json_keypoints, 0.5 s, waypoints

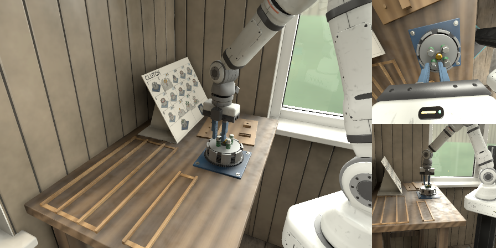R 178 -431 105, 0 -1 -100, -62 79 0, 21. Base. Camera 540 220 507, -31 -84 -44, -94 34 1
{"arm": {"points": [179.0, -429.9, 225.0, 191.2, -446.9, 105.0, 165.7, -414.3, 104.9]}, "base": [0.0, 0.0, 0.000]}

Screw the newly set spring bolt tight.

{"arm": {"points": [178.9, -429.9, 224.8, 198.6, -425.8, 104.7, 158.3, -435.7, 104.9]}, "base": [-0.1, 0.0, 0.000]}
